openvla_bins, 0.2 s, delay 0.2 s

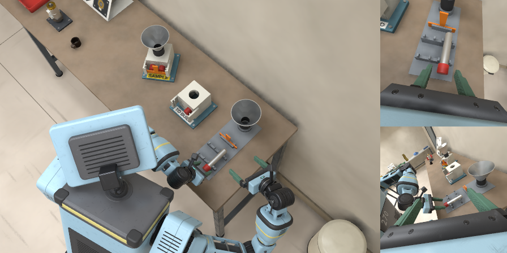R 209 152 1630, -53 -49 69, 84 -39 38, 110. L 60 185 1870, 52 -10 85, 69 63 -35, 54. Base. Camera 2701, -8 -42 -91

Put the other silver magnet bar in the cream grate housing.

128 128 128 128 128 128 255 130 129 135 127 128 128 126 128 128 128
